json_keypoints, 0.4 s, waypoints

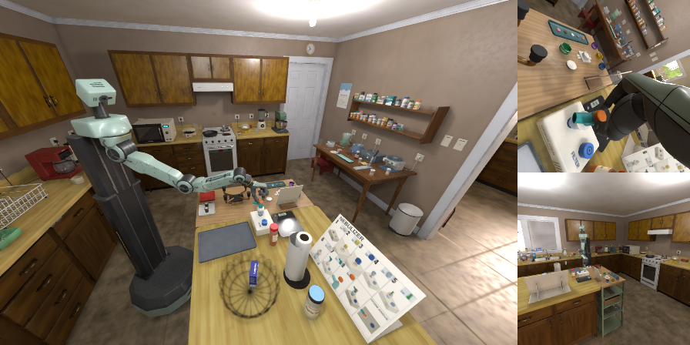R 845 251 1099, 27 -12 -96, 46 89 2, 12, tips 19 33 148, 21 76 150, 8 54 76, -14 52 68. Base. Camera 1127 -620 1822, -28 83 -49, 94 33 1
{"arm": {"points": [812.8, 265.0, 1214.1, 838.0, 236.4, 1099.1, 852.6, 265.1, 1099.7], "thumb": [18.7, 33.4, 148.1], "index": [20.8, 75.6, 149.7], "middle": [8.3, 53.8, 75.8], "ring": [-13.5, 51.8, 67.8]}, "base": [0.0, 0.0, 0.000]}

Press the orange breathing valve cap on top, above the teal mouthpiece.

{"arm": {"points": [813.0, 266.7, 1195.9, 840.8, 241.8, 1081.4, 849.8, 259.7, 1081.5], "thumb": [24.8, 73.7, 131.9], "index": [27.7, 37.3, 132.7], "middle": [8.2, 53.8, 75.4], "ring": [-13.5, 51.8, 67.9]}, "base": [0.0, 0.0, -0.001]}
